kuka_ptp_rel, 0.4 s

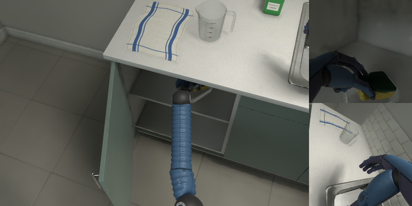R joints 137 43 -72 91 -98 101 -133, 774 -243 633, 0 0 -100, 100 0 0, 116, tips 15 -27 139, 23 111 142, 6 111 142, -11 111 137. L joints 88 14 -53 50 61 -40 48, 1139 12 103, 14 -70 -70, -99 -17 -3, 37, tips 15 -12 144, 24 -64 143, 7 -66 143, -9 -31 70. Torso joints 92. Camera 307 515 1449, 51 -17 -84, -40 -91 -6

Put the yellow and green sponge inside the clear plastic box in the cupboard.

L: PTP_REL {A1 2.74, A2 -1.78, A3 -4.14, A4 -1.78, A5 -6.55, A6 -4.88, A7 2.33}
L: GRIP(22.3)
